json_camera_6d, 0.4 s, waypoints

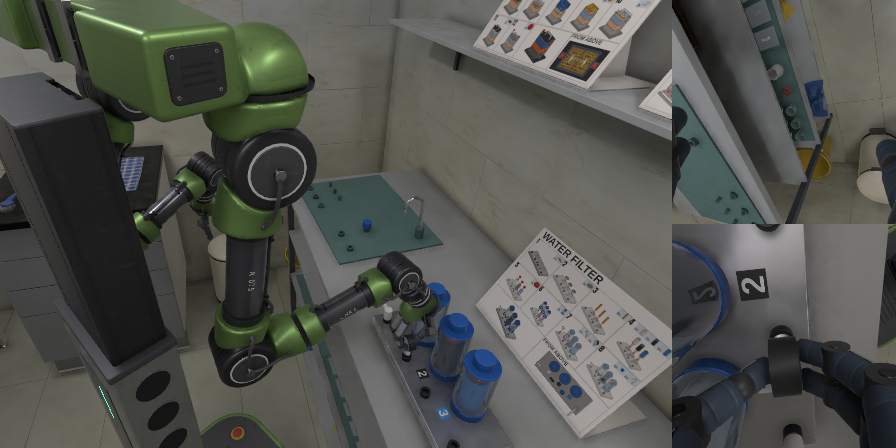R 179 283 998, -9 83 55, -96 8 -27, 12, tips 0 -14 144, 12 15 146, -12 15 146. L -318 21 1231, 37 65 66, -93 20 32, 126, tips 0 75 145, 12 -74 147, -12 -74 147. Base. Camera 883, 4 -83 -56
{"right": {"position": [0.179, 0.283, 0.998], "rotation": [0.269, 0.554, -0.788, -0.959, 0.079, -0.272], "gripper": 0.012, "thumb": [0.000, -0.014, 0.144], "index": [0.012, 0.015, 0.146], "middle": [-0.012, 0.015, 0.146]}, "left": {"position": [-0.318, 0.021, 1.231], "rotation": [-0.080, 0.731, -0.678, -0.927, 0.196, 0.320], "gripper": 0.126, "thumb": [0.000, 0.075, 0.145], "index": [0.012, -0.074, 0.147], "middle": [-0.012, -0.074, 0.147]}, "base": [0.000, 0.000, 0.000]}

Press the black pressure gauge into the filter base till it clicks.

{"right": {"position": [0.179, 0.293, 1.005], "rotation": [0.270, 0.554, -0.788, -0.959, 0.079, -0.272], "gripper": 0.000, "thumb": [0.000, 0.004, 0.136], "index": [0.012, -0.002, 0.139], "middle": [-0.012, -0.002, 0.139]}, "left": {"position": [-0.318, 0.021, 1.231], "rotation": [-0.080, 0.731, -0.678, -0.927, 0.195, 0.320], "gripper": 0.126, "thumb": [0.000, 0.075, 0.145], "index": [0.012, -0.074, 0.147], "middle": [-0.012, -0.074, 0.147]}, "base": [0.000, 0.000, 0.000]}
